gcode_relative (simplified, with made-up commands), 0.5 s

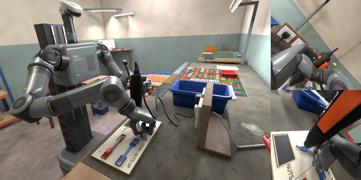R 644 -266 12, -1 -1 -100, 84 54 -2, 0, tips 17 34 108, 24 53 109, 6 45 63, -13 39 58. L 600 -225 187, 14 -99 1, -99 -14 -5, 37, tips 18 -20 124, 26 -74 125, 6 -74 124, -13 -37 60. Base. Camera 816 -664 370, -42 83 -37, 90 43 -5

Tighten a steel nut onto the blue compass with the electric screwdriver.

T1 G91 G1 X0.0 Y0.0 Z0.0 A0.0 B0.0 C0.0 S0.1
T2 G91 G1 X0.0 Y0.0 Z0.0 A0.0 B0.0 C0.0 S22.4
